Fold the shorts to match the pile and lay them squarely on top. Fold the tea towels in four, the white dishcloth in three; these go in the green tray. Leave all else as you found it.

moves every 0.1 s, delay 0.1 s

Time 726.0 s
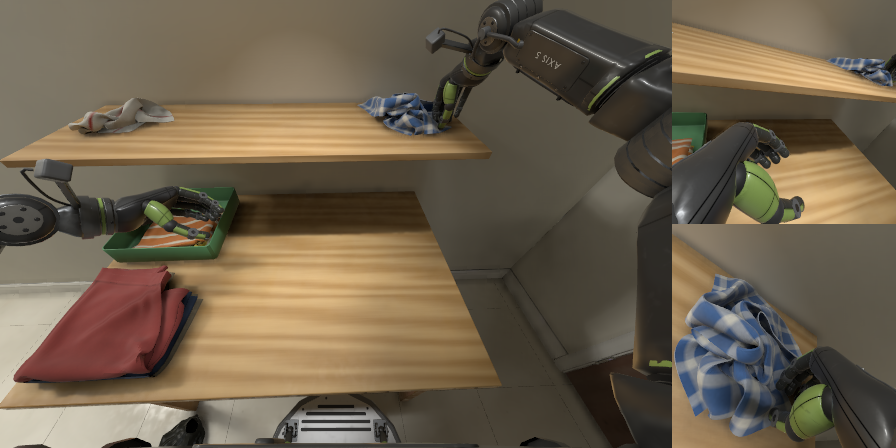C546 R568556401500600501509499600022t515529624i521565625m504567625r488561621l472563610e591523306 L438577334579562500500500400051t515486624i521420626m504420625r487420622l472417609e367552241 E500546

Rm500499500
hold
R501501499
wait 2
Rt500501500
Rt500506499i499497500m500498500
Rt501513497i499494499m500496499
Rt502519493i499490497m500494498r500499500l500499500
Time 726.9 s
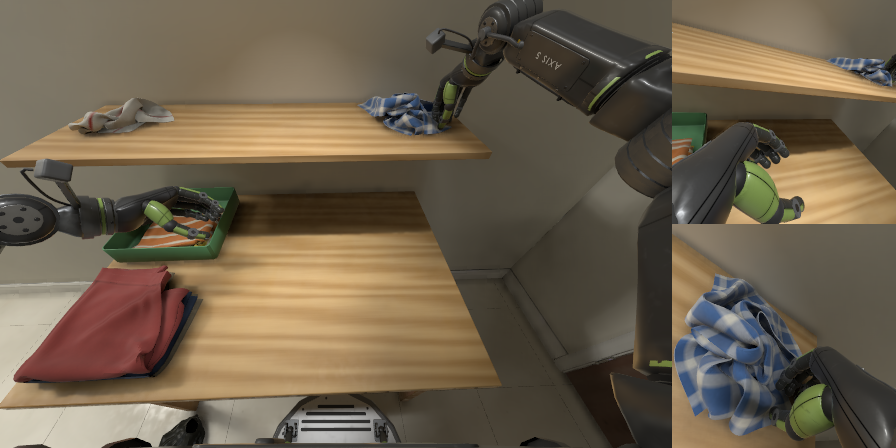C546 R568556401500600501509499600017t515532624i521564625m504565625r488561621l472563610e591523306 L438577334579562500500500400051t515486624i521420626m504420625r487420622l472417609e367552241 E500546

Rt502516494i500490497m500495498r500498500l500498500
Rm500496499
Rt500506498r500498500
R501501498l500499500
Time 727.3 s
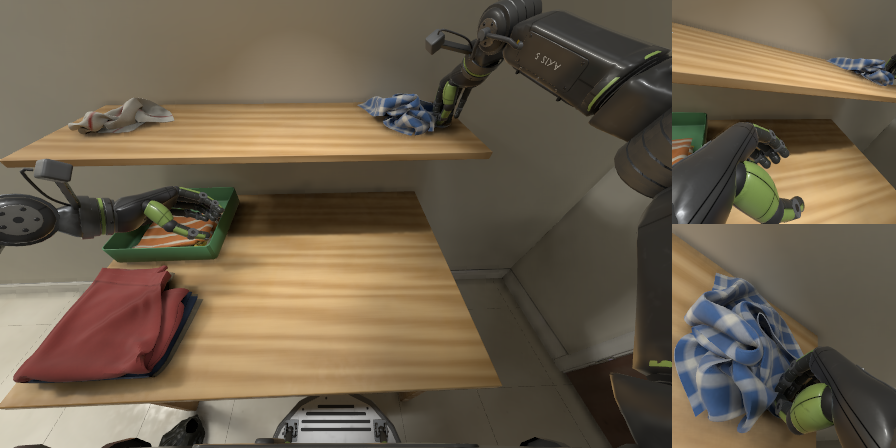C546 R568556401500600500509500600000t516546620i521558624m504559623r488559621l472561610e591523305 L438577334579562500500500400051t515486624i521420626m504420625r487420622l472417609e367552241 E500546

Rt501506498i499494498m500499500r500498500l500498500
Rm500499500
Ri500494499
Rt501504499i500495499m500499500r500499500l500499500
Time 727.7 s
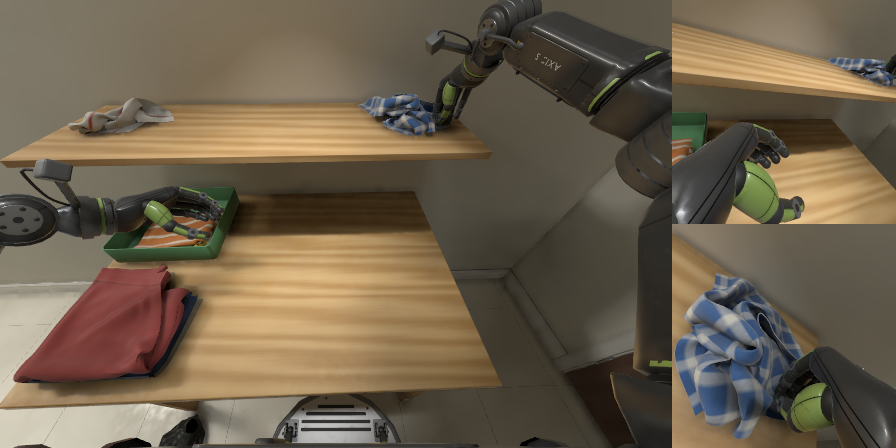C546 R568556401500600501509499600000t515548619i521556624m504557623r488557621l472559610e591524306 L438577334579562500500500400051t515486624i521420626m504420625r487420622l472417609e367552241 E500546

Ri500494499m500498500r500499500l500499500
Rt502505498r500498500l500498500
Rt502506498i499493498m500498500
Rr500498500l500498500
hold
R502502499t502507497i500492497m500498499
Rr500499500
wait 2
R502498498
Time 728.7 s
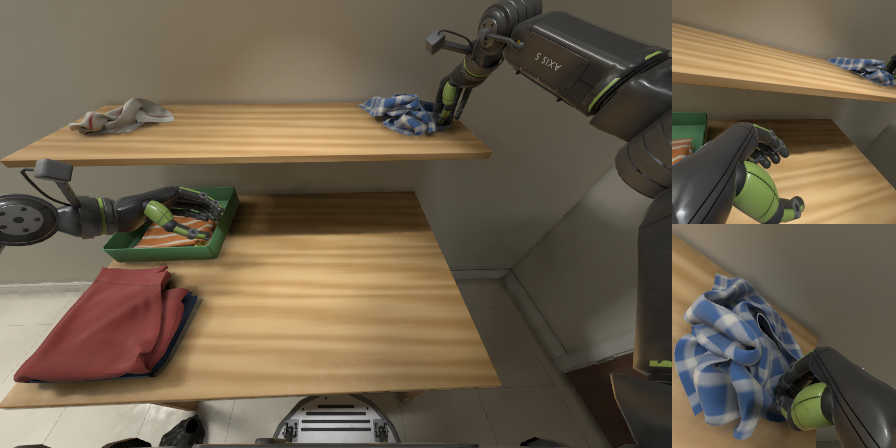C546 R568556401500600501509499600000t515548620i521556624m504555623r488554621l472556609e591524306 L438577334579562500500500400051t515486624i521420626m504420625r487420622l472417609e367552241 E500546

R502495498
R502493497
R502491497
R502490496
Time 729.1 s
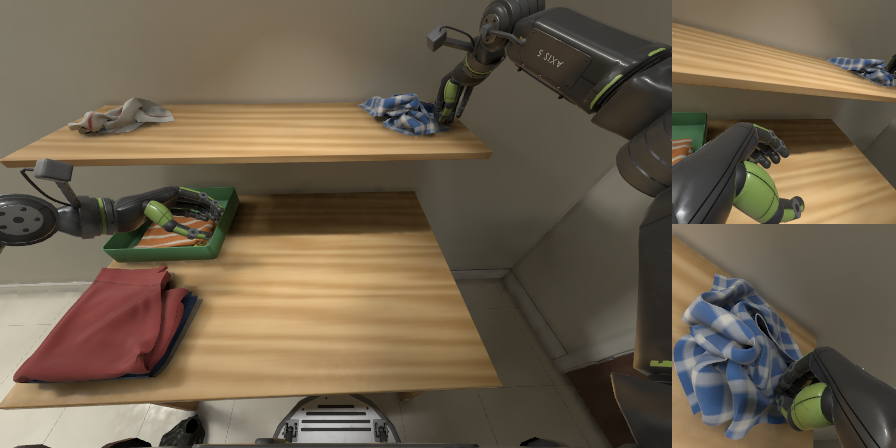C546 R569555400500600500509500600000t515549620i521556624m504555623r488554621l472556609e591523305 L438577334579562500500500400051t515486624i521420626m504420625r487420622l472417609e367552241 E500546

R502490495l500499500
R503490495
R502492496t500493505i500499501m500499502r500496500l500494500
Rr500497500l500496500
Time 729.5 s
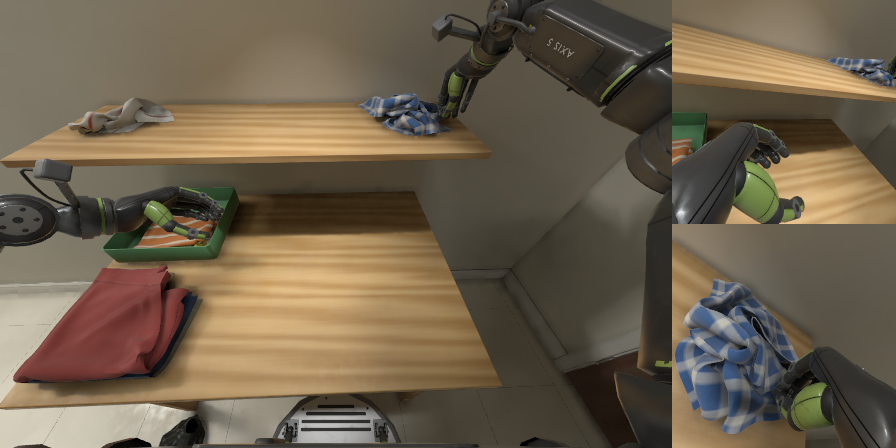C546 R570551399500600500509500600000t515548620i521556624m504555623r488554621l472555610e591521304 L438577334579562500500500400051t515486624i521420626m504420625r487420622l472417609e367552241 E500546

R501498498t500495504i500497501m500498502l501499500
Rt501500501i500495500m500496500
R501500499501500500500t500489500i500507500m500508500r500507499l499512500
R501502498504501500500i500510501l500512500
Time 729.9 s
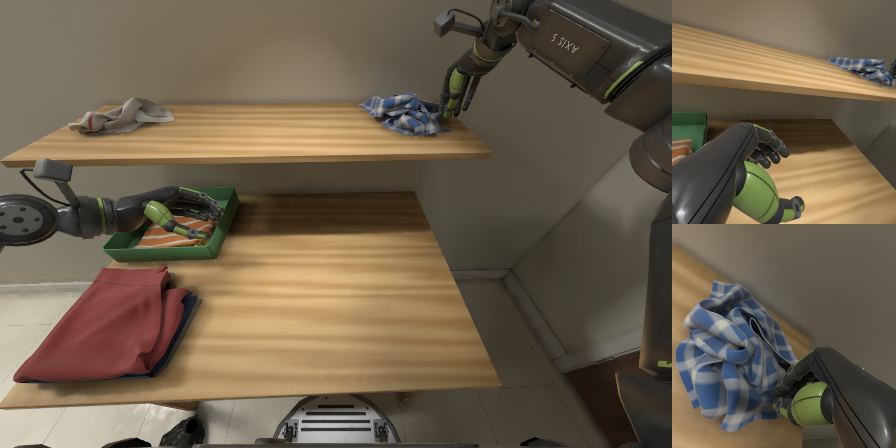C546 R570550399500600500509500600000t515542625i521554626m504553626r488551621l473553610e591521304 L438577334579562500500500400051t515486624i521420626m504420625r487420622l472417609e367552241 E500546

R501503497506503499500i500508500r500508500l500509500
R502504496507503499500t500496500r500507501l501504500
R501504496509503499500
R501505497509503499500
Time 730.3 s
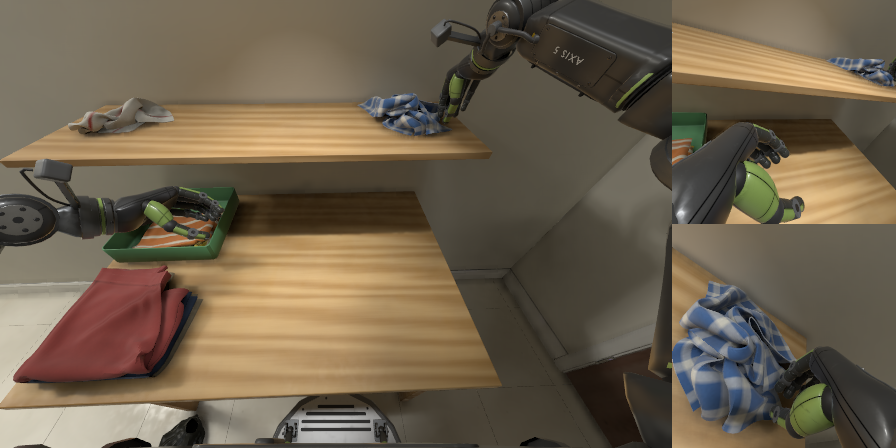C546 R570552398502599510512490599015t515531625i521562626m504562625r488561621l473564610e598522300 L438577334579562500500500400051t515486624i521420626m504420625r487420622l472417609e367552241 E500546

R501505497508503499500
R501504497507503499500
R500503497506502500500
hold
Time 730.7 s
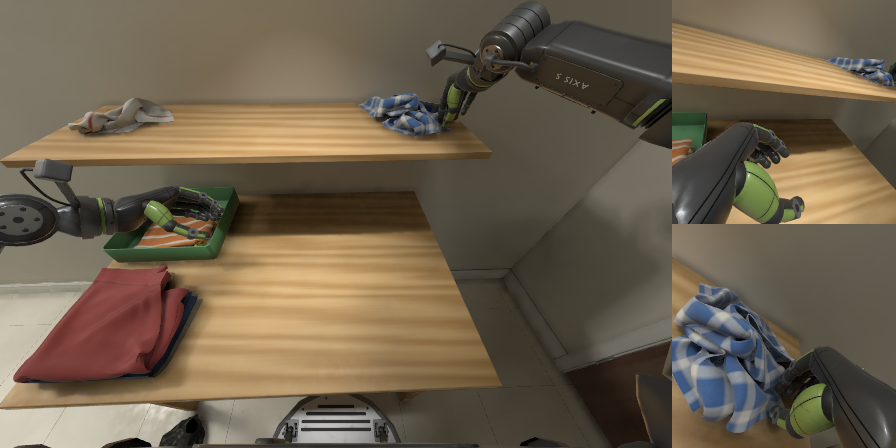C546 R570554398504597522516478596016t515531625i521562626m504562625r488562621l473565610e603522297 L438577334579562500500500400051t515486624i521420626m504420625r487420622l472417609e367552241 E500546

R501500498501500500500
hold
hold
hold
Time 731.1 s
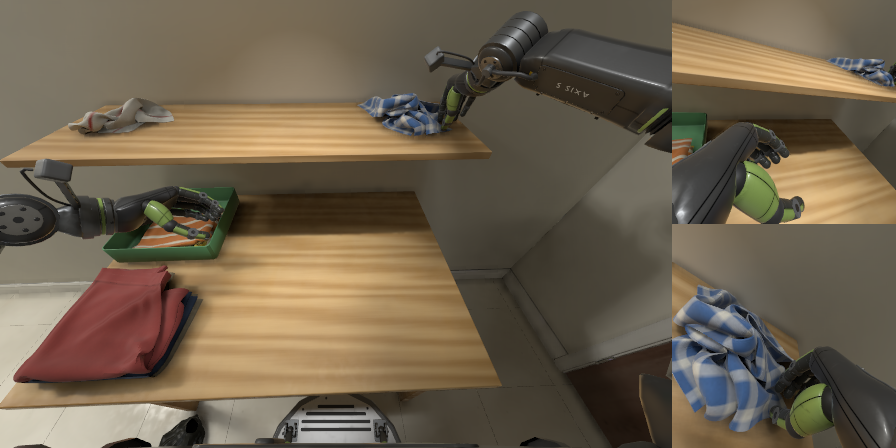C546 R570554398504597524517476596016t515531625i521562626m504562625r488562621l473565610e603523297 L438577334579562500500500400051t515486624i521420626m504420625r487420622l472417609e367552241 E500546

R501500499
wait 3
R501500499
hold
hold
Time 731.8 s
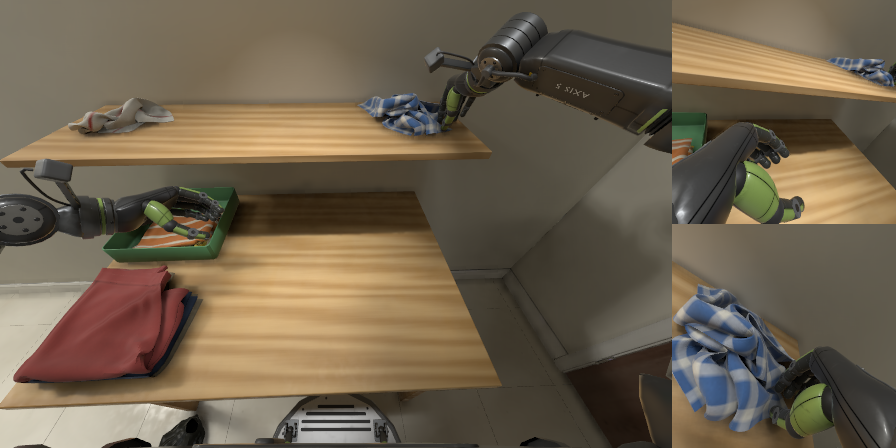C546 R570555398504597524517476596016t515531625i521562626m504562625r488562621l473565610e603523297 L438577334579562500500500400051t515486624i521420626m504420625r487420622l472417609e367552241 E500546

hold
R501500499
hold
R501500499
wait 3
R501500496
R502500493
R503500492
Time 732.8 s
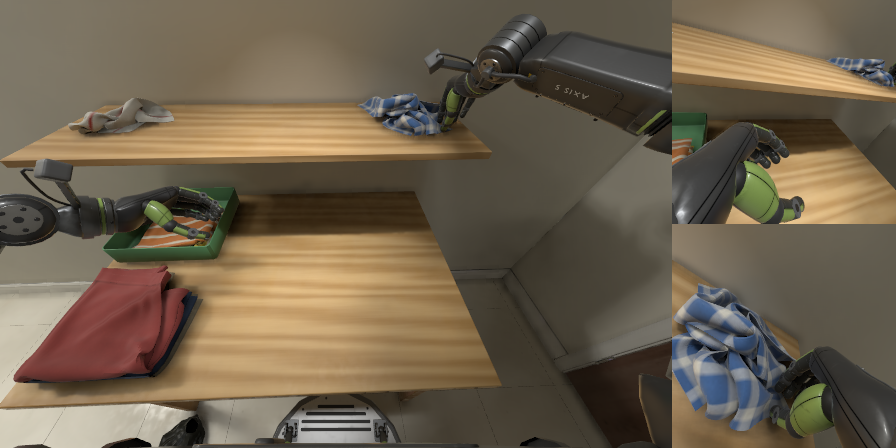C546 R570555397504597524516476596015t515532624i521562626m504562625r488562621l473565610e604523296 L438577334579562500500500400051t515486624i521420626m504420625r487420622l472417609e367552241 E500546

R503501493t500499500
R502501493
R502501492t500497500
R503500492
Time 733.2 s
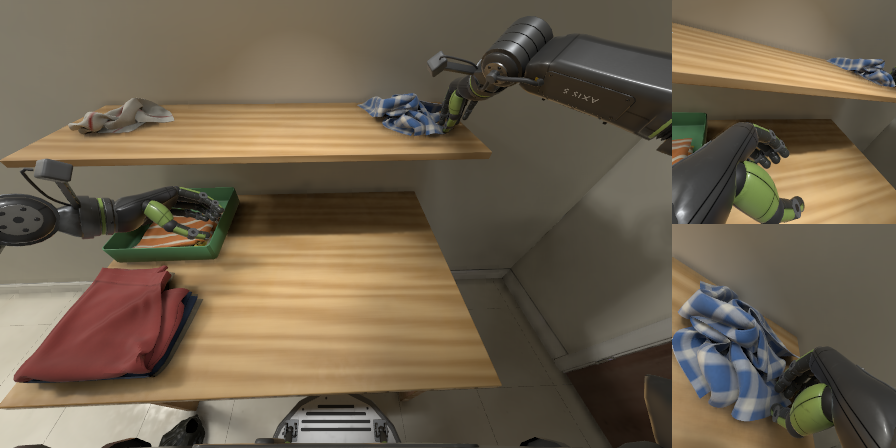C546 R570556394504597524517476596013t515534624i521562626m504562625r488562621l473565610e606523295 L438577334579562500500500400051t515486624i521420626m504420625r487420622l472417609e367552241 E500546

R503500493t500495501
R502501493
R502501492t500495501
R503501492
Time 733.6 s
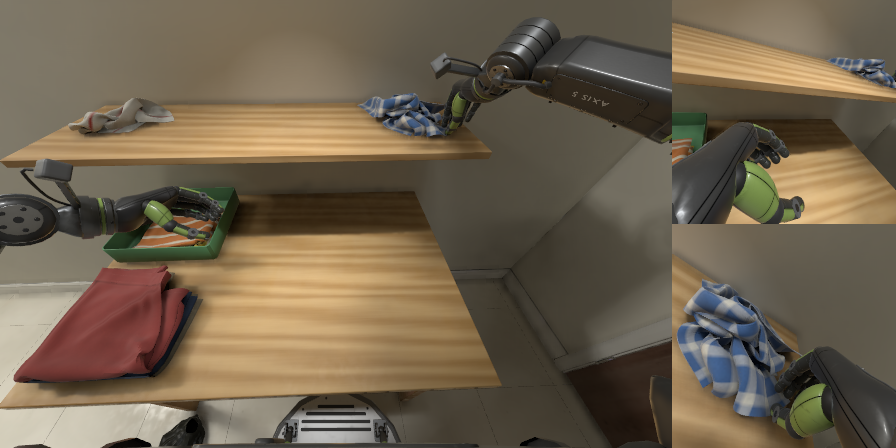C546 R571556391504597524517476596013t516534623i521562626m504562625r488562621l473565610e608523293 L438577334579562500500500400051t515486624i521420626m504420625r487420622l472417609e367552241 E500546

R503501493t499494502
R502502493t499494502
R502502492t498493502
R503502492
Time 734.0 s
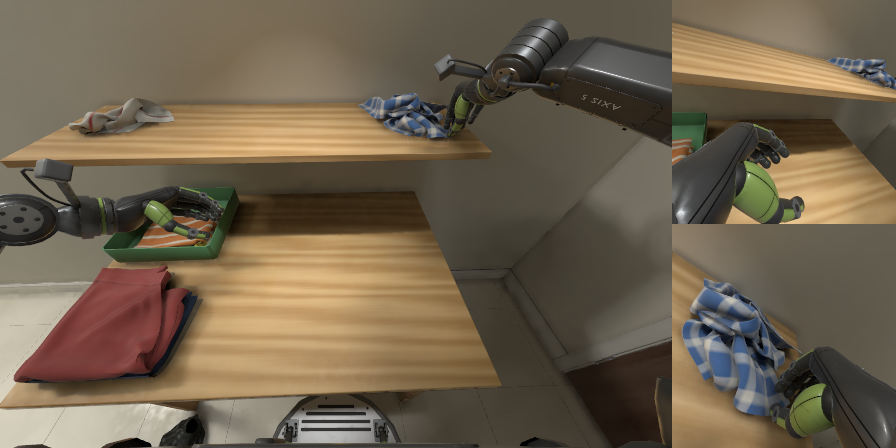C546 R571556389504597524517475596013t516534624i521562626m504562625r488562621l473565610e610523291 L438577334579562500500500400051t515486624i521420626m504420625r487420622l472417609e367552241 E500546

R503502492
R503502493t498492502
R503502493t498491502
hold
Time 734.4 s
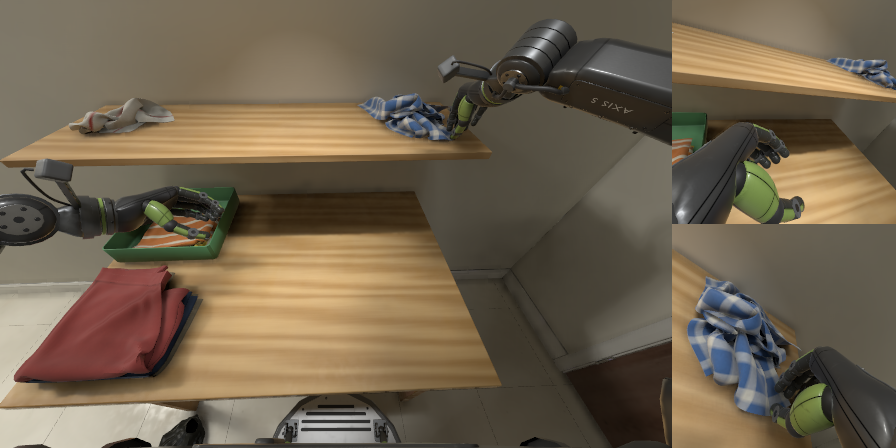C546 R572555386504597524516475596014t515533624i521562626m504562625r488562621l473565610e612524289 L438577334579562500500500400051t515486624i521420626m504420625r487420622l472417609e367552241 E500546

Rt498491501
Rt498491501
hold
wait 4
R501499502498498500500t499479500i500512500m500512500r500510500l500512500
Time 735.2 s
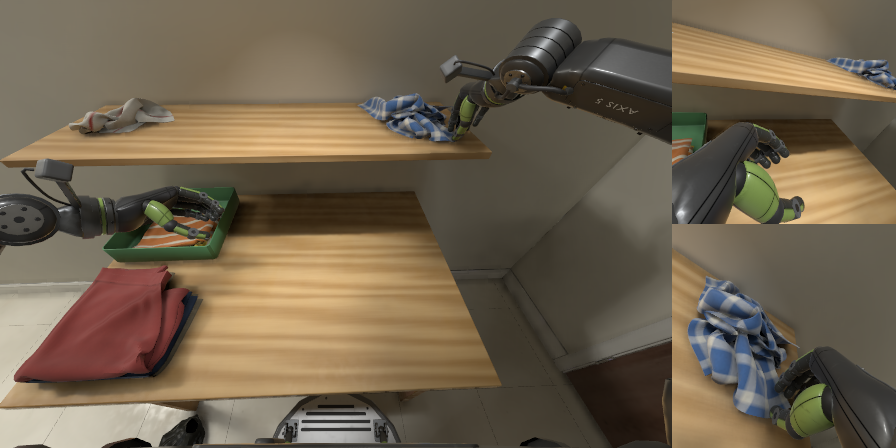C546 R572555385504597524517476596016t515531624i521562626m504562625r488562621l473565610e612524289 L438577334579562500500500400051t515486624i521420626m504420625r487420622l472417609e367552241 E500546

R501496505497496500500t499473500i500515500m500514500l500514500
R501497505496493500500t500475499r500511500l500511500
R500498504495492500500t500484498r500507500l500505499
R499499504495491500500r500505500
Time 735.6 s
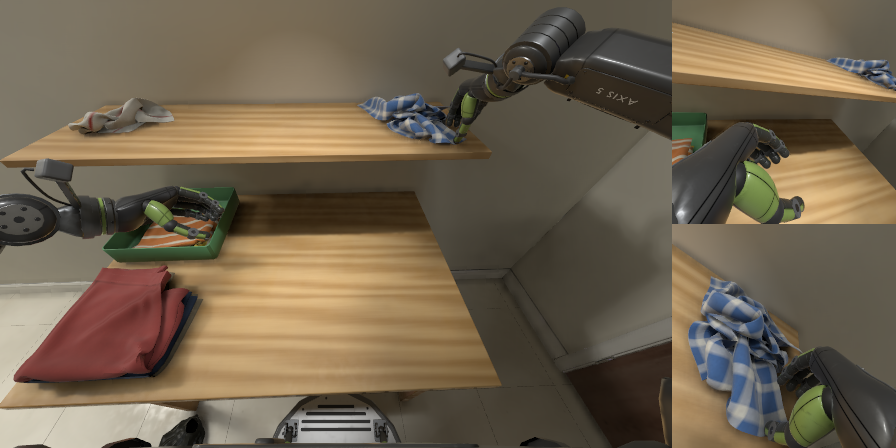C546 R572554387502598519509481598053t514508624i521576626m504576625r488574622l473578610e610523291 L438577334579562500500500400051t515486624i521420626m504420625r487420622l472417609e367552241 E500546

R499499504495490500500t500499500
R499498504494490500500t501511501
R498498503494490500500t501513501
R498499502495490500500t501511501
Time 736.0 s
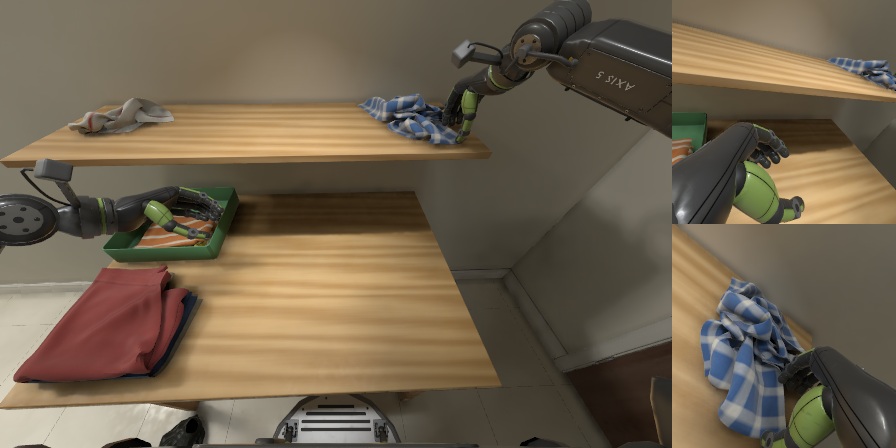C546 R571554389500600509494491599053t515508624i521577626m504576625r488577622l472579609e607524294 L438577334579562500500500400051t515486624i521420626m504420625r487420622l472417609e367552241 E500546

R498499501495491500500
R498499501495492499500t500503500
R498499500496493499500
R499499499497496500500
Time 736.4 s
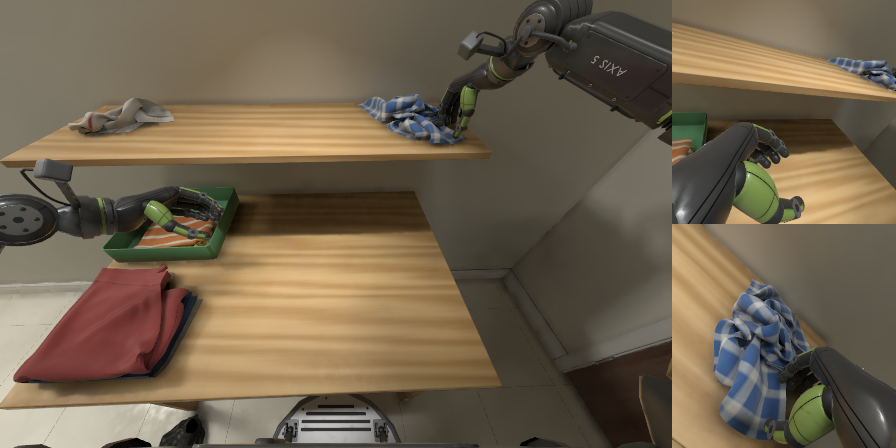C546 R570555390500600501481499598045t515517625i521577626m504576625r488577622l472579609e603524298 L438577334579562500500500400051t515486624i521420626m504420625r487420622l472417609e367552241 E500546

hold
hold
hold
R501500499
R501501499
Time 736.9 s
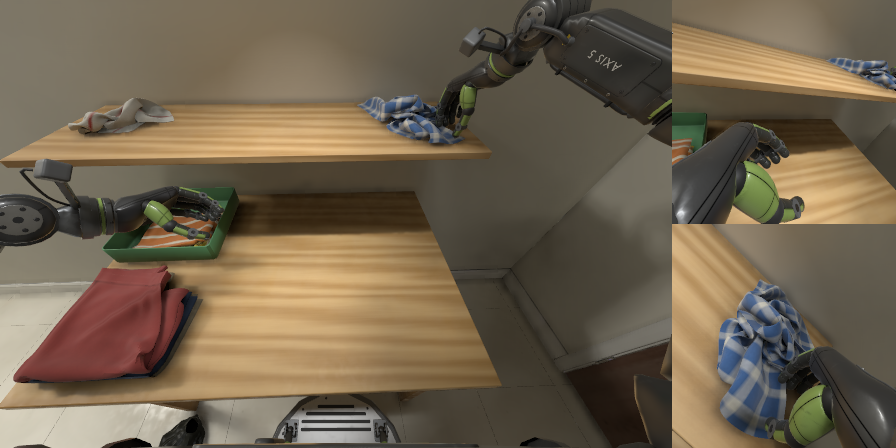C546 R570555390500600500479500598044t515517624i521577626m504576625r488577622l472579609e603525298 L438577334579562500500500400051t515486624i521420626m504420625r487420622l472417609e367552241 E500546

R500502499
R500502499
R501501499
R501501499
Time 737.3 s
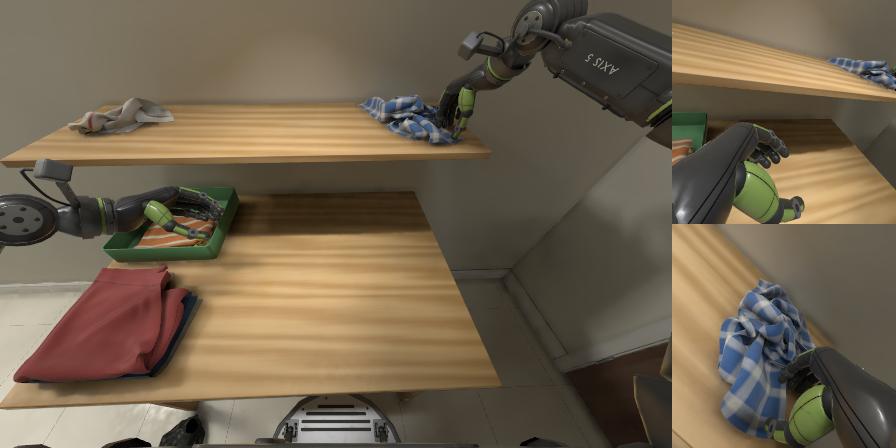C546 R570556390500600500479500598044t515517624i521577626m504576625r488577622l472579609e603525298 L438577334579562500500500400051t515486624i521420626m504420625r487420622l472417609e367552241 E500546

hold
R501500498
R501500498
R501501499
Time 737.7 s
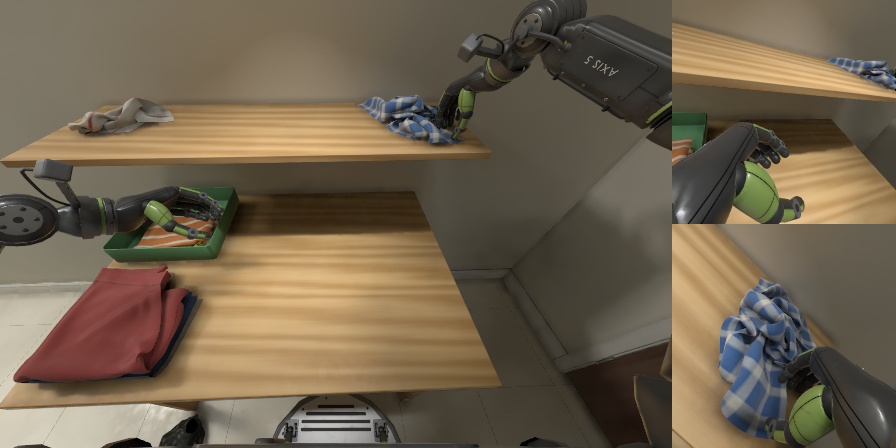C546 R570556389500600500479500598044t515517624i521577626m504576625r488577622l472579609e603525298 L438577334579562500500500400051t515486624i521420626m504420625r487420622l472417609e367552241 E500546

hold
R501501499
R501502499i499499499
Rt500499500
hold
hold
R501502499
Ri501501501
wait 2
Rt500502501i500496500m500496500r500497500l500496500
Rt500504500i500494500m500495500r500495500l500494500
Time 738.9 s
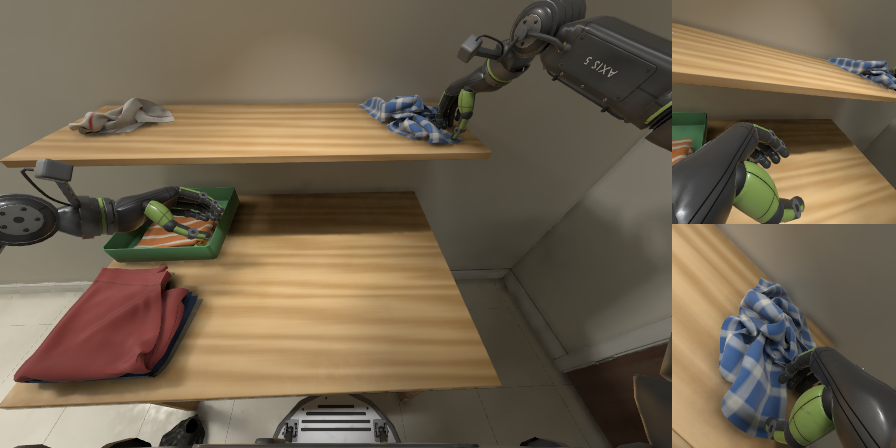C546 R570556390500600500479500598043t515517624i521576626m504576625r488577622l472578609e603525298 L438577334579562500500500400051t515486624i521420626m504420625r487420622l472417609e367552241 E500546

Rt500505500m500495500l500494500
Rt500505500i500494500m500495500r500495500l500494500
R501502499t500505500i500494500m500495500r500495500l500495500
Rt500505500i500494500m500495500r500495500l500495500
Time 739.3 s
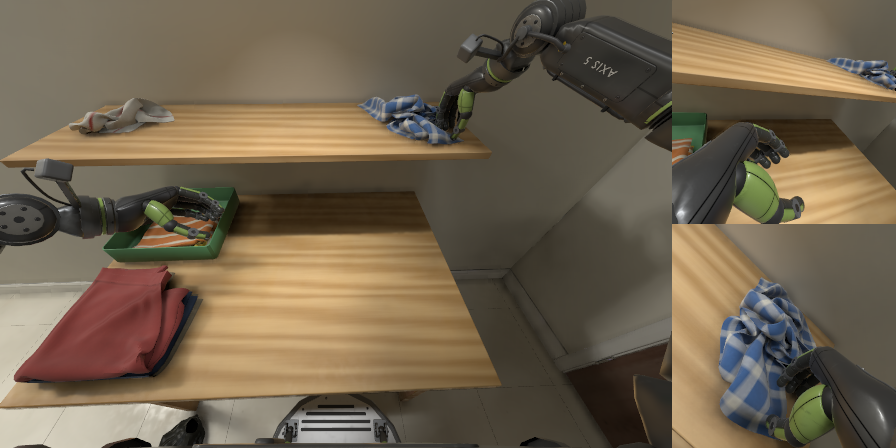C546 R570556390500600500479500598033t515521625i521569626m504569626r488570622l472570609e603525298 L438577334579562500500500400051t515486624i521420626m504420625r487420622l472417609e367552241 E500546

Rt500505500i500494500m500494500r500495500l500495500
Rt500505500i500494500m500494500r500495500l500495500
Rt500506500i500493500m500494500r500495500l500495500
Rt500506500i500493500m500494500r500495500l500495500
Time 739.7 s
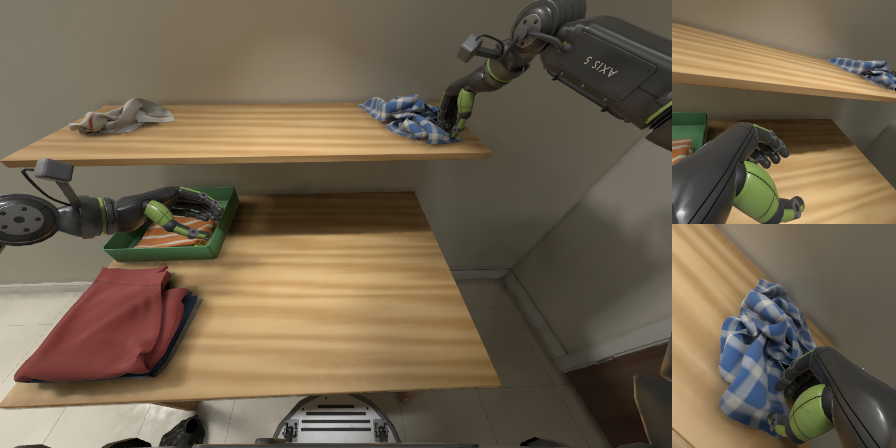C546 R570556390500600500479500598021t515525625i521562626m504562626r488564622l472564609e603525298 L438577334579562500500500400051t515486624i521420626m504420625r487420622l472417609e367552241 E500546

Rt500506500i500493500m500494500r500495500l500495500
Rt501506500i500492500m500494500r500495500l500495500
R502502498t501506499i500492499m500494499r500495500l500495500
R502502498t500506499i500491498m500494499r500495500l500495500
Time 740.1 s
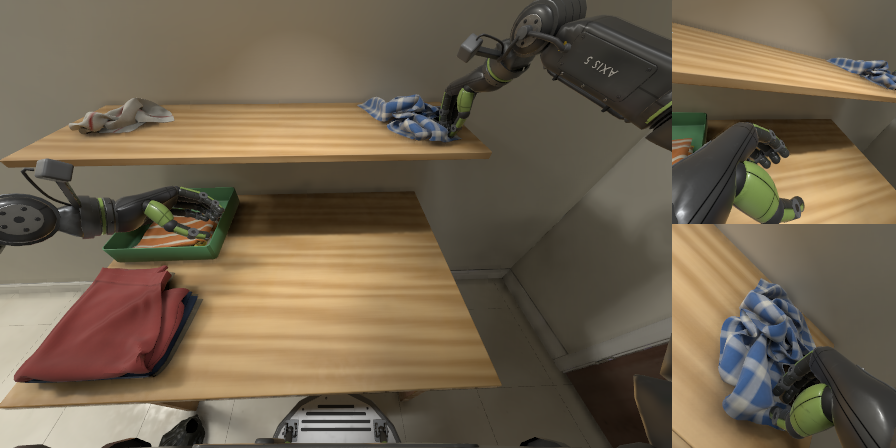C546 R570556390500600500479500598007t515532625i521554626m504554626r488558622l472558609e604525298 L438577334579562500500500400051t515486624i521420626m504420625r487420622l472417609e367552241 E500546

Rt500506500i500492498m500494500r500495500l501495500
Rr500495500l501495500
R501502499t500501499i499497499r500494500l500494500
Rt501510497i499493498m500496498r500494500
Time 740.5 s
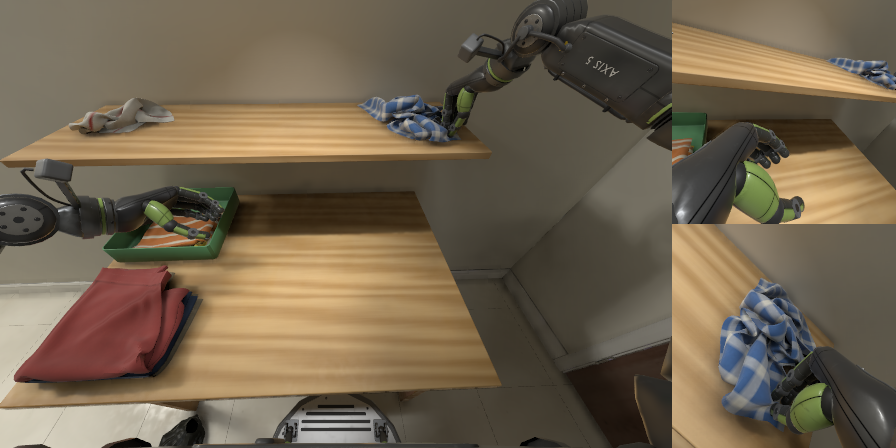C546 R570556390500600500479500598001t515534625i522550625m504551627r488551622l472552609e604525298 L438577334579562500500500400051t515486624i521420626m504420625r487420622l472417609e367552241 E500546

Rt502520493i498489495m501493496
Rt503527490i498486494m501492496
hold
hold
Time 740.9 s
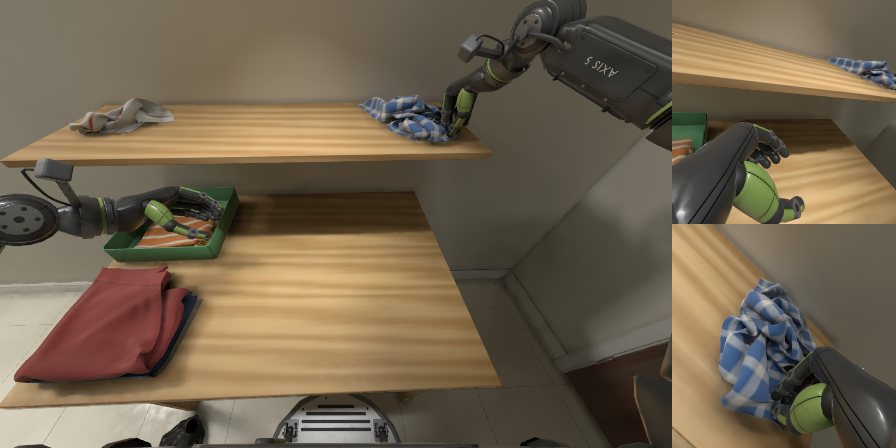C546 R570556390500600500479500598000t515536624i524548625m505550626r488547622l472549609e603525298 L438577334579562500500500400051t515486624i521420626m504420625r487420622l472417609e367552241 E500546

R501502498i496487494
hold
R502502498
hold
R502502497i498487494
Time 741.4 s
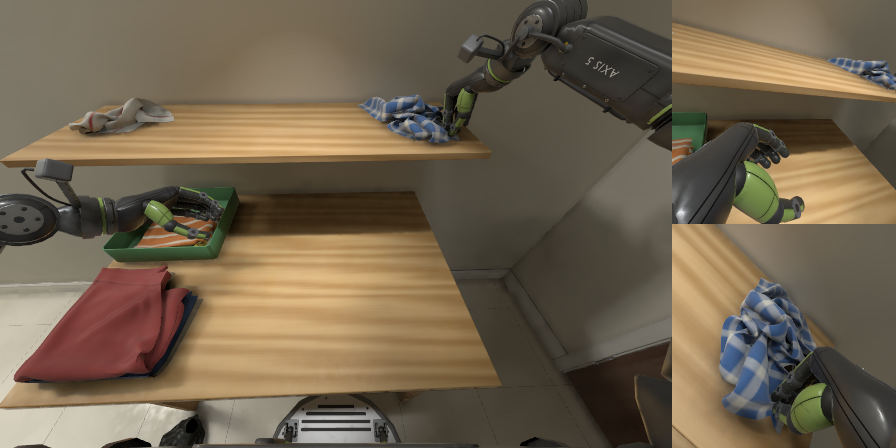C546 R570556389500600500479500598000t513536624i522548625m505550626r488547622l472549609e604525298 L438577334579562500500500400051t515486624i521420626m504420625r487420622l472417609e367552241 E500546

hold
hold
R502502498
R502502497
hold
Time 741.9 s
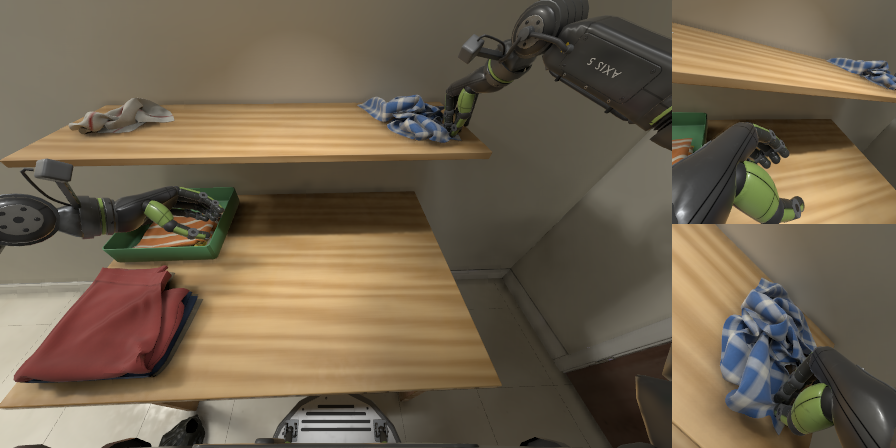C546 R570556389500600500479500598000t510536624i517548625m505550626r488547622l472549609e605525297 L438577334579562500500500400051t515486624i521420626m504420625r487420622l472417609e367552241 E500546

R502502497
hold
hold
R502502497
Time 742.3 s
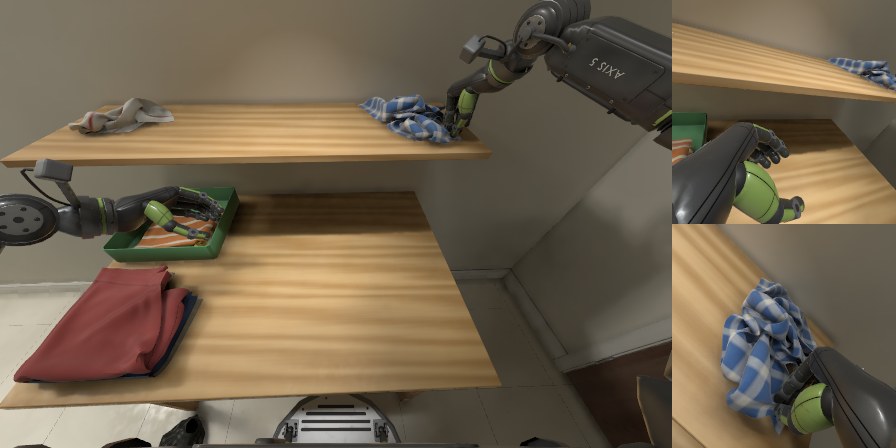C546 R570556388500600500479500598000t510536624i517548625m505550626r488547622l472549609e605525297 L438577334579562500500500400051t515486624i521420626m504420625r487420622l472417609e367552241 E500546

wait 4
R501503498
hold
hold
R501501498
R501499498
R501496499
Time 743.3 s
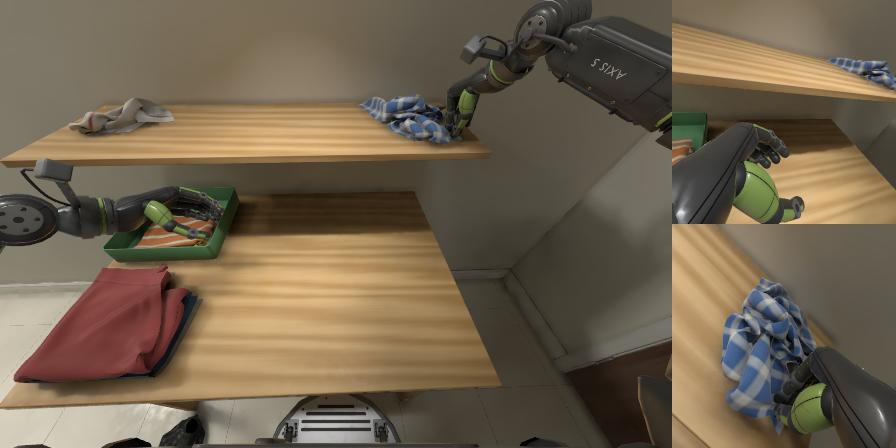C546 R570556388500600500479500598000t510536624i517548625m505550626r488547622l472549609e605525297 L438577334579562500500500400051t515486624i521420626m504420625r487420622l472417609e367552241 E500546

R501494499
R501493498
R500493498
R500494499
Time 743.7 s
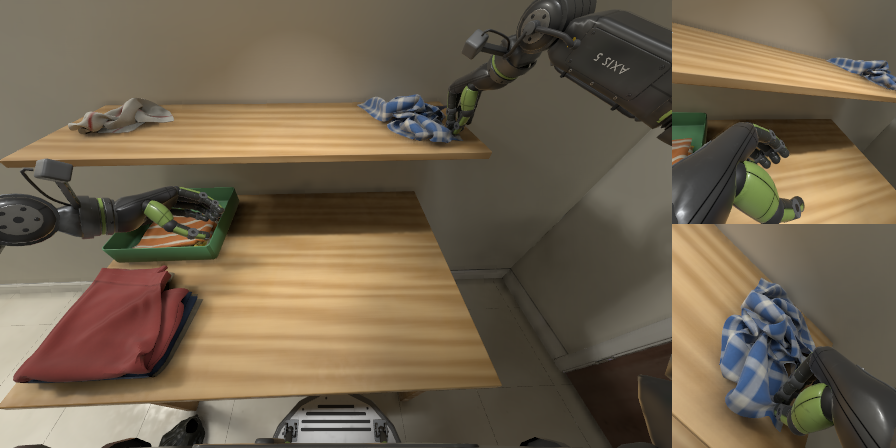C546 R570554387500600500479500598000t510536624i517548625m505550626r488547622l472549609e604524297 L438577334579562500500500400051t515486624i521420626m504420625r487420622l472417609e367552241 E500546

R501494499
R501496499
hold
hold
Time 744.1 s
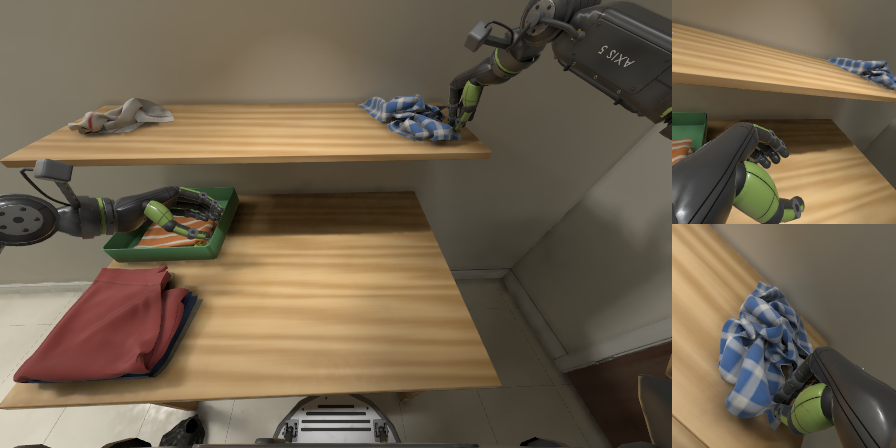C546 R570553388500600500479500598000t510536624i517548625m505550626r488547622l472549609e604524297 L438577334579562500500500400051t515486624i521420626m504420625r487420622l472417609e367552241 E500546

R500493496501500501500
R499486492502501501500
R499483490502501501500
R499484490502501502500
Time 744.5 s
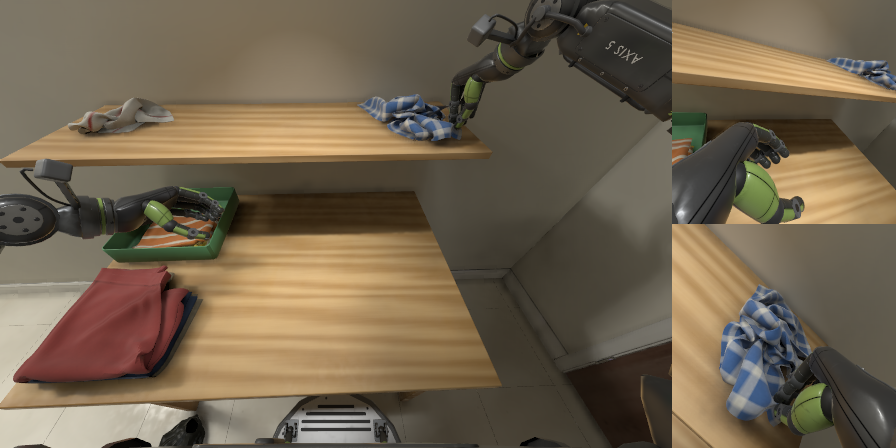C546 R570549386499600502480498598000t510536624i517548625m505550626r488547622l472549609e605522295 L438577334579562500500500400051t515486624i521420626m504420625r487420622l472417609e367552241 E500546

R498484491502501502500
R498484491502501502500
R497484490502501502500
R496483489502501502500
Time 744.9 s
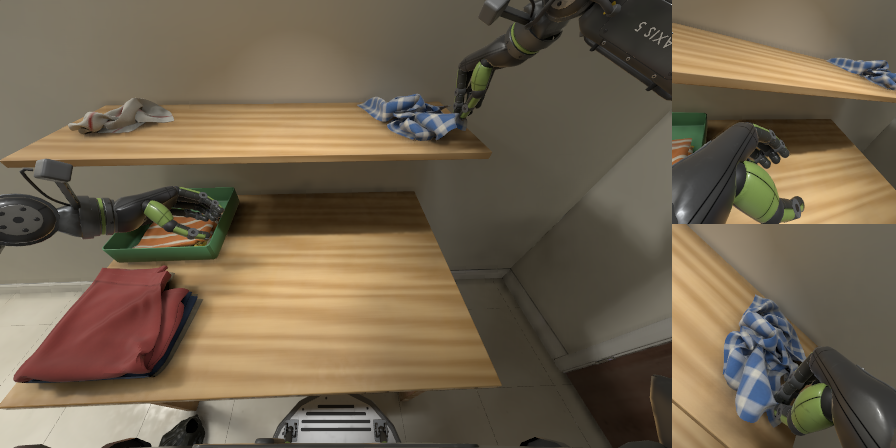C546 R569542382496600505482495598000t510536624i517548625m505550626r488547622l472549609e607521292 L438577334579562500500500400051t515486624i521420626m504420625r487420622l472417609e367552241 E500546

R496482488503501501500
R495482488503500501500
R494482487503500501500
R493482487503500501500
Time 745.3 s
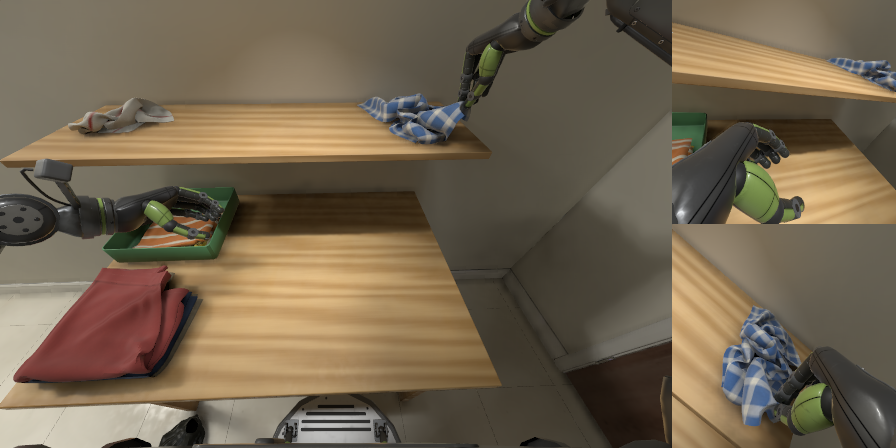C546 R566535378494599509482490598000t510536624i517548625m505550626r488547622l472549609e609518289 L438577334579562500500500400051t515486624i521420626m504420625r487420622l472417609e367552241 E500546

R493481487504500501500
R492481486504500501500
R491481485503500501500
R490481485503500501500
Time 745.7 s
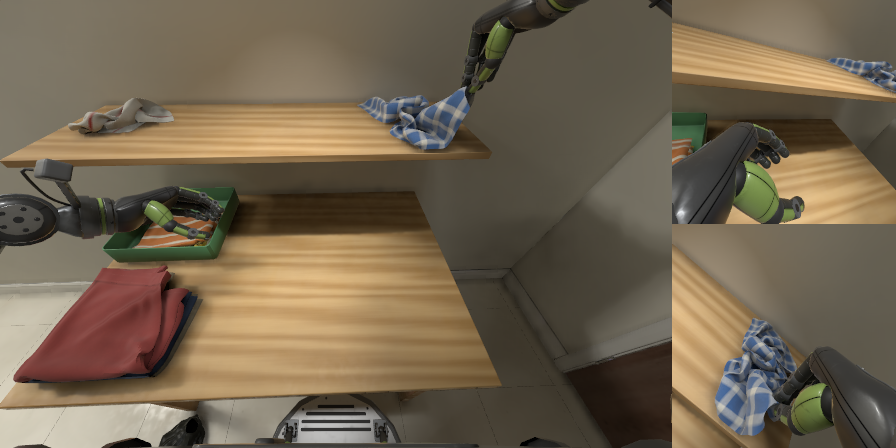C546 R562527373493599515483484597000t510536624i517548625m505550626r488547622l472549609e610516286 L438577334579562500500500400051t515486624i521420626m504420625r487420622l472417609e367552241 E500546

R489481485504499501500e501491491
R489482484504499502500
R490482484504500502500
R490482485504500501500
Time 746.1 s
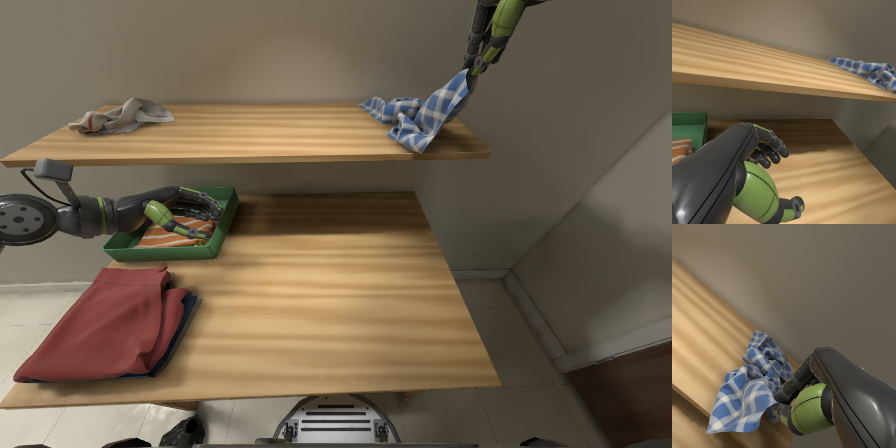C546 R557519367491597521483478596000t510536624i517548625m505550626r488547622l472549609e611512283 L438577334579562500500500400051t515486624i521420626m504420625r487420622l472417609e367552241 E500546

R490483485504500501500
R489484484504500501500
R490484484505500501500
R490484484505500501500
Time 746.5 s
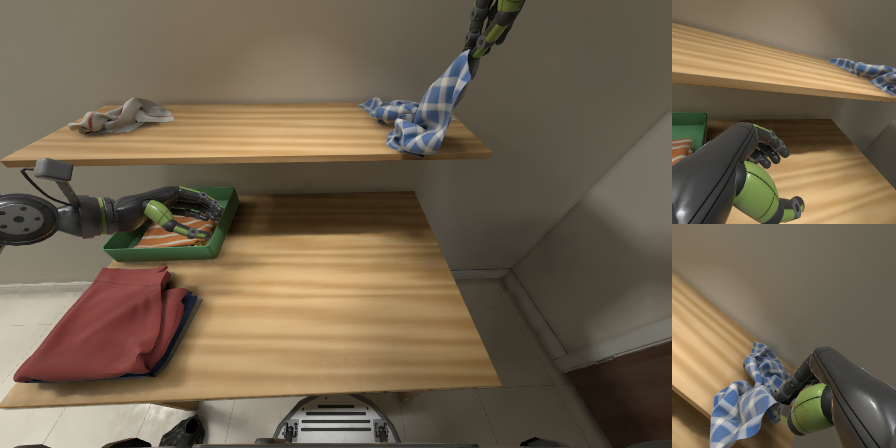C546 R552511361490596527483472594000t510536624i517548625m505550626r488547622l472549609e611510280 L438577334579562500500500400051t515486624i521420626m504420625r487420622l472417609e367552241 E500546

R491486485505500501500
R490486485505500501500
R491487486504500501500
R491488486504500501500
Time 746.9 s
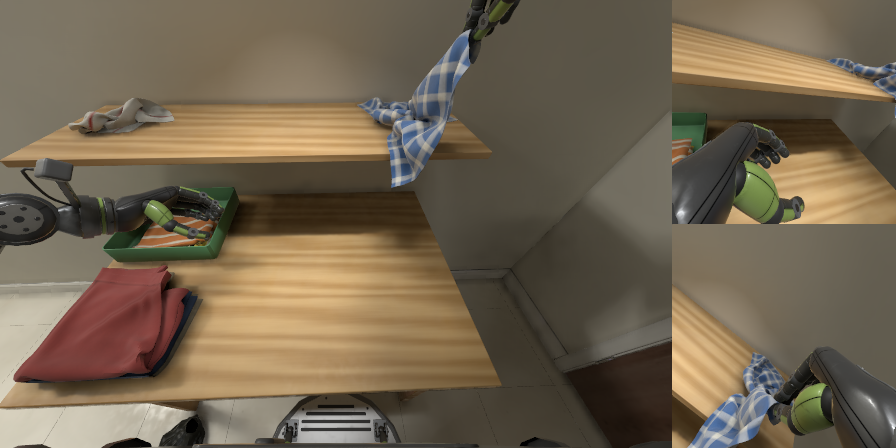C546 R547505355489593535484464592000t510536624i517548625m505550626r488547622l472549609e611508278 L438577334579562500500500400051t515486624i521420626m504420625r487420622l472417609e367552241 E500546

R491489486504500501500
R491489487504500501500
R492489487504499501500
R492490487504499500500
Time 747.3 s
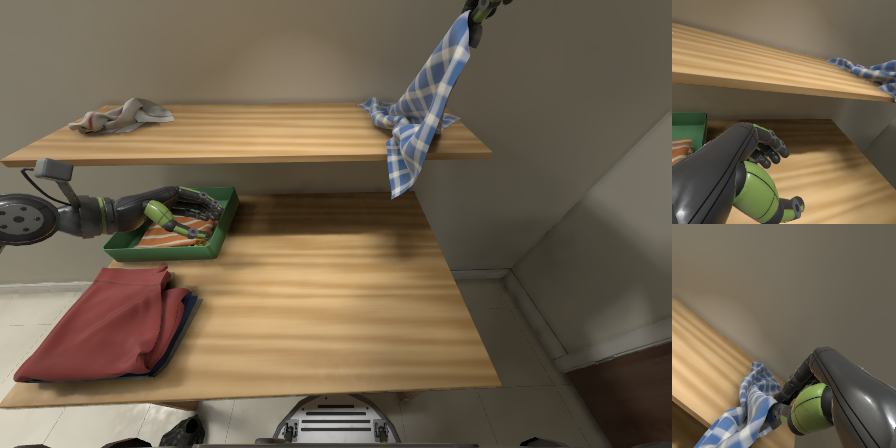C546 R543500350487591540484458589000t510536624i517548625m505550626r488547622l472549609e610506276 L438577334579562500500500400051t515486624i521420626m504420625r487420622l472417609e367552241 E500546

R492491488504500500500
R492491489503500501500
R496494493502500501500
hold
